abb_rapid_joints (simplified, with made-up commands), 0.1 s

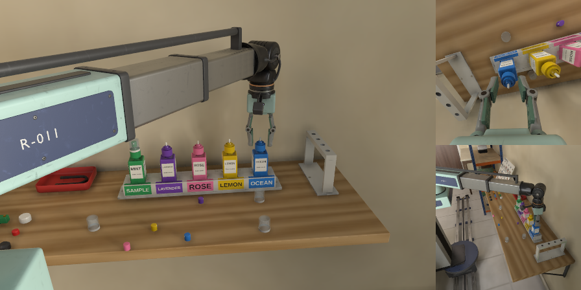R joints 37 88 175 175 0 -89 156, 701 -483 142, 0 0 -100, 22 98 0, 40. Torso joints 702. Camera -198 -315 530, 91 -5 -40, -7 -100 -3
MoveAbsJ [36.6,88.5,175.5,175.5,0.1,-88.6,156.0], v10, fine, tool0;
g_MoveTo 39.7;
Set_torso [701.9];

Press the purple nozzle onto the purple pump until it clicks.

MoveAbsJ [36.2,91.4,170.4,170.4,0.1,-91.5,150.0], v300, fine, tool0;
